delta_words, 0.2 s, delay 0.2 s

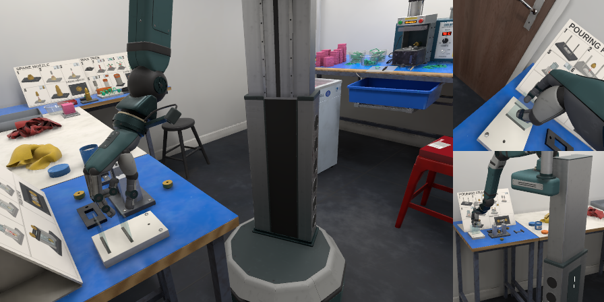R -224 276 440, 6 98 -19, -72 -9 -69, 9, tips 15 30 125, 16 64 125, 6 43 74. Base. Camera 1164, -4 39 92, 99 10 0

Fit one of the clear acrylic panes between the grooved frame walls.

R down 13 away 1 close 1t500500500i500500500m500500499 B500500500
